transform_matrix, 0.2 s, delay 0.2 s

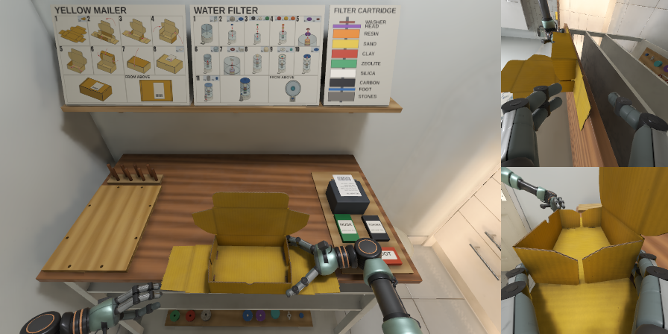R 455 -109 892, 3 96 -27, 100 -3 0, 126, tips 0 -87 139, 12 77 145, -12 77 145. L 357 266 879, 41 -87 -27, -11 25 -96, 68, tips 0 44 146, 12 -41 146, -12 -41 147. Base. Head 0 41. Camera 135 1 1563, 75 0 -66, 0 -100 0
right matrix: 0.005 0.999 0.034 0.455 0.274 -0.034 0.961 -0.109 0.962 0.005 -0.274 0.892; gripper: 0.126; thumb: 0.000 -0.087 0.139; index: 0.012 0.077 0.145; middle: -0.012 0.077 0.145
left matrix: -0.906 -0.115 0.407 0.357 -0.423 0.247 -0.872 0.266 -0.001 -0.962 -0.272 0.879; gripper: 0.068; thumb: 0.000 0.044 0.146; index: 0.012 -0.041 0.146; middle: -0.012 -0.041 0.147
base: 0.000 0.000 0.000
head: 0.000 0.720

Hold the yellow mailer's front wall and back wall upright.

right matrix: 0.008 0.999 0.032 0.456 0.274 -0.033 0.961 -0.109 0.962 0.001 -0.275 0.890; thumb: 0.000 -0.076 0.145; index: 0.012 0.073 0.147; middle: -0.012 0.072 0.147
left matrix: -0.897 -0.116 0.428 0.350 -0.443 0.235 -0.865 0.270 0.000 -0.965 -0.262 0.798; gripper: 0.044; thumb: 0.000 0.026 0.143; index: 0.012 -0.028 0.145; middle: -0.012 -0.027 0.146
